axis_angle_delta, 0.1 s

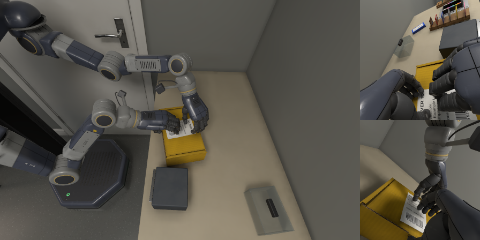R 592 -71 92, 39 7 -92, 91 16 39, 55, tips 15 10 124, 21 80 126, 4 80 126, -13 81 121, -28 83 109. L 680 -61 92, -7 -2 -100, -61 79 3, 34, tips 15 -22 124, 21 -71 125, 4 -71 125, -13 -72 122, -28 -74 109. Base. Camera 622 -420 615, 3 60 -80, 100 0 3

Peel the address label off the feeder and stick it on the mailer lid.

right position: -0.8 -0.1 -1.2; rotation: 0.05 -1.00 -0.02 1.4; gripper: 5.2; thumb: -0.1 0.3 0.0; index: 0.0 0.0 0.0; middle: 0.0 0.0 0.0; little: 0.0 0.0 0.0
left position: -0.1 0.3 -0.5; rotation: 0.62 0.78 0.06 0.8; gripper: 3.3; thumb: 0.0 0.0 0.0; index: 0.0 0.0 0.0; middle: 0.1 0.2 0.0; ring: 0.0 -0.1 0.0; little: 0.0 0.0 0.0
base: 0.0 0.0 0.0
